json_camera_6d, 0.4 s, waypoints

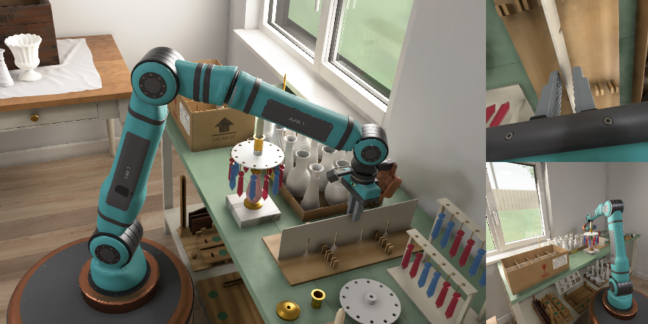R 303 143 1359, -6 83 55, -37 -53 76, 16. Base. Camera 962, 6 -83 -55
{"arm": {"position": [0.303, 0.143, 1.359], "rotation": [-0.928, 0.157, -0.339, -0.368, -0.531, 0.763], "gripper": 0.016}, "base": [0.000, 0.000, 0.000]}

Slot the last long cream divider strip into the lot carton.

{"arm": {"position": [0.303, 0.148, 1.362], "rotation": [-0.928, 0.157, -0.338, -0.368, -0.531, 0.763], "gripper": 0.016}, "base": [0.000, 0.000, 0.000]}
